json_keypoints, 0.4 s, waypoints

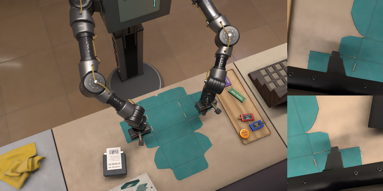R 644 -206 913, 21 0 -98, 0 -100 0, 0. L 644 191 913, 21 0 -98, 0 -100 0, 0. Base. Camera 933 -322 2251, -36 16 -92, 39 92 1
{"right": {"points": [618.4, -206.3, 1030.4, 643.8, -195.8, 913.1, 643.8, -215.8, 913.0]}, "left": {"points": [619.0, 190.9, 1030.0, 644.2, 180.9, 912.7, 644.2, 200.9, 912.7]}, "base": [0.0, 0.0, 0.000]}

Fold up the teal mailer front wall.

{"right": {"points": [620.7, -204.1, 983.4, 645.9, -193.6, 866.1, 645.9, -213.6, 866.0]}, "left": {"points": [619.6, 192.0, 983.4, 644.7, 182.0, 866.0, 644.7, 202.0, 866.0]}, "base": [0.1, 0.0, 0.000]}
